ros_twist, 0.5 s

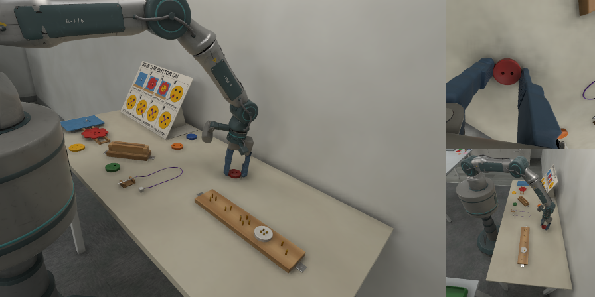R 599 -313 14, -6 9 -99, -56 82 11, 49. Base. Camera -160 -710 552, 77 44 -46, 53 -84 9

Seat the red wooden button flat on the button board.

twist: {linear: {x: 0.001, y: -0.003, z: 0.024}, angular: {x: 0.00, y: 0.00, z: 0.00}}
gripper: {position: 0.040}
cmd_vel: {linear: {x: 0.000, y: 0.000}, angular: {z: 0.000}}
